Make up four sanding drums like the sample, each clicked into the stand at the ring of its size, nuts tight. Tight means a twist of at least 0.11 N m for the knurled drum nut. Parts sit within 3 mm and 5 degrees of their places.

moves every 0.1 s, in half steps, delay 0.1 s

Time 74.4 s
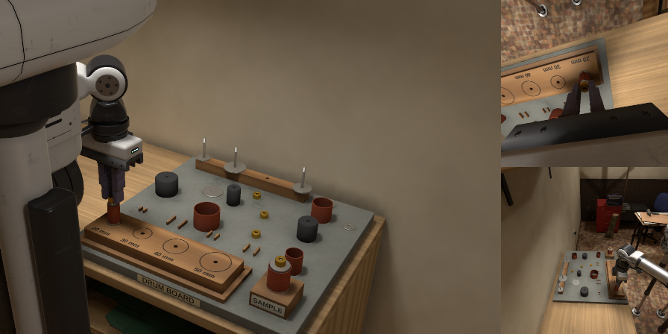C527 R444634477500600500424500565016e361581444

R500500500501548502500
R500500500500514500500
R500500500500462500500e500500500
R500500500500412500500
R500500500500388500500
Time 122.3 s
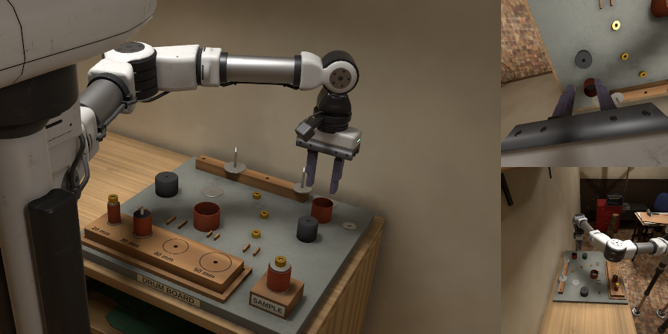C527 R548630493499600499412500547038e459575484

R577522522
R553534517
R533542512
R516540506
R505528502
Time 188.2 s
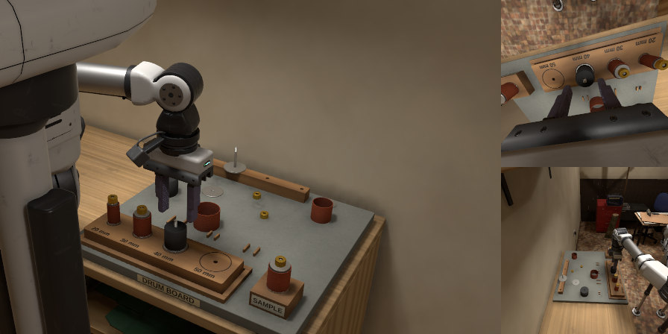C527 R477629461500600500412500547049e388574471

R573492543
R586504550
R595508555
R596508557
R596508557
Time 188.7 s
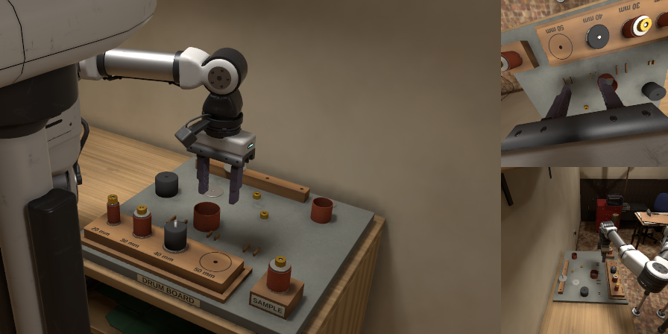C527 R499627474499600500412500547053e412572483

R596510557
R598510556
R598510556
R596508557
R596510557
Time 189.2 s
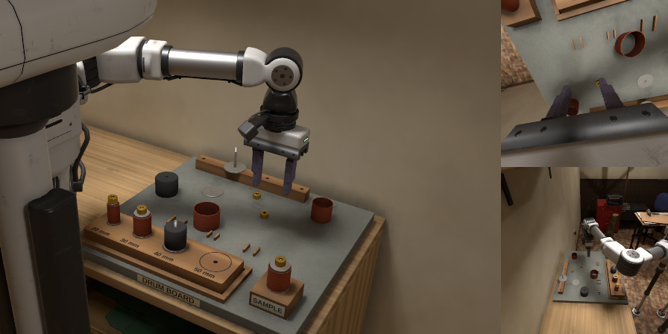C527 R521629487499600500412499547053e431572486

R593510556
R584516549
R570524542
R548536532
R530542520501500497500
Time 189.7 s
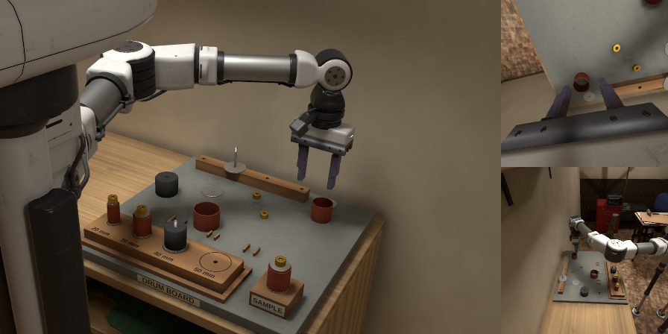C527 R544633501499600500412499547053e457576485

R515538509
R506528504
R501514502500500500500
hold
R500500500
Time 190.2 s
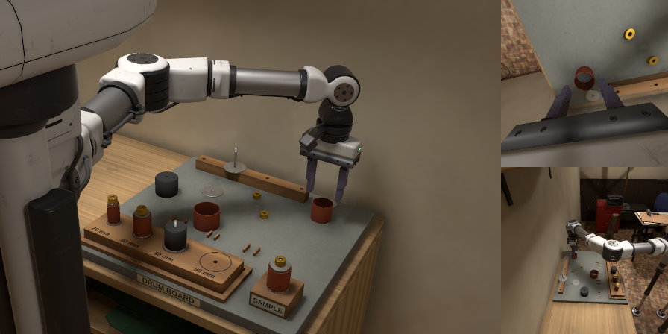C527 R547640503500600500412500547053e459579485

hold
R500502500
R500508500
R500518500
R500530500
R500538500
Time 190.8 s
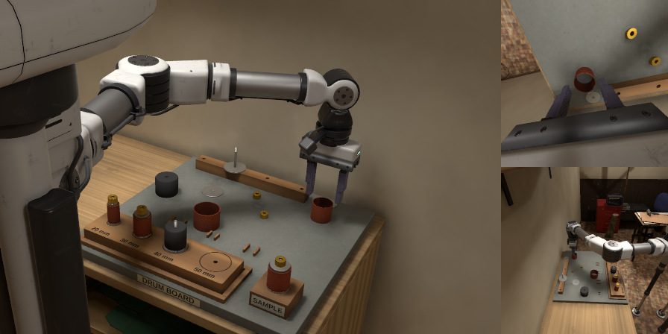C527 R547643503500600500412500547053e459581485

R500536500
R500528500
R500518500
R500512500
R500506500e500510500
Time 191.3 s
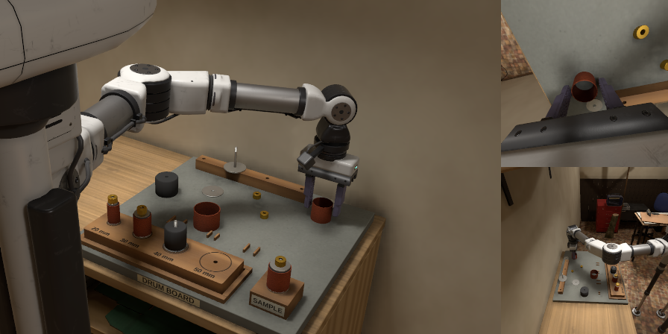C527 R547650503500600500412500547053e459584485

hold
hold
R500498500500500500497
R500500500500500500496
hold
hold
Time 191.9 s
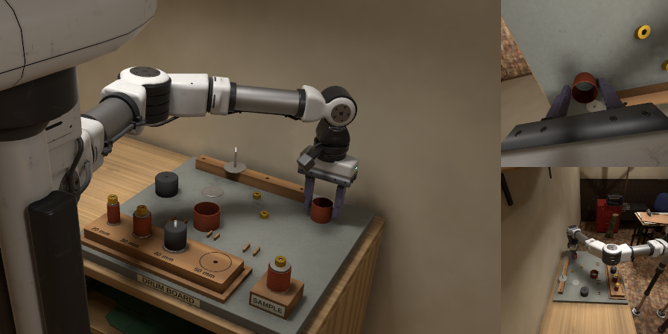C527 R547650503500600500412500547053e459585485

hold
R500500500500500500497
hold
R500500500500500500497
hold
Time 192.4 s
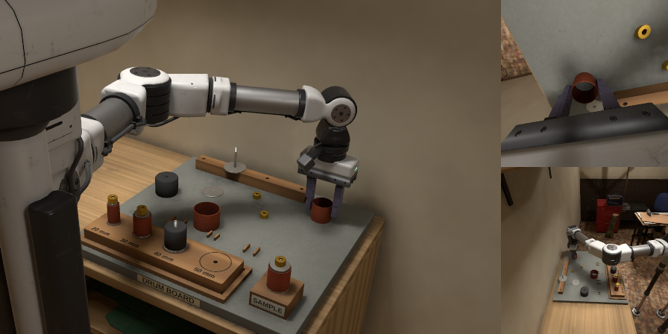C527 R547650503500600500412500547043e459585485

R500500500500500500497
hold
hold
R500500500500500500496
R500500500500500500509
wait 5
R500488500
